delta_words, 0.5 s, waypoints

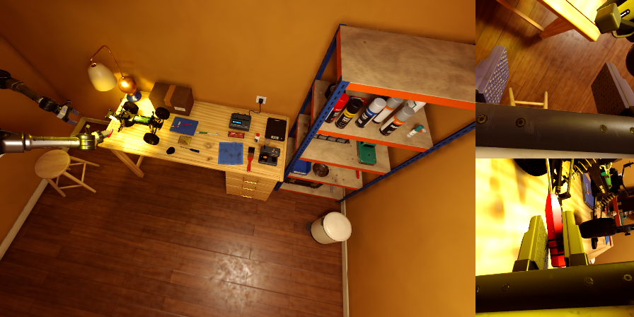R -965 1456 915, 73 24 64, 37 -93 -7, 18. L -1169 1354 980, 57 82 -1, 21 -16 -97, 94. Base. Camera 2287, 3 90 44, 100 -3 0

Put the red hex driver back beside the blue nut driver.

R right 3 up 6 near 2 tipaway 4 tipleft 20 close 18 L right 1 B500500500
